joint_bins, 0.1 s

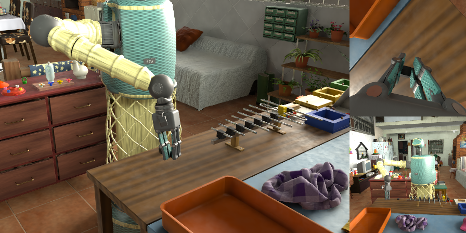R joints 105 29 62 91 92 58 99, 868 -72 102, 25 9 -96, -59 -78 -22, 22. Torso joints 635. Base. Camera 2006 -384 706, -89 25 -37, 27 96 0

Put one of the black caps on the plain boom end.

126 127 132 126 140 130 130 23 128 128 128 128
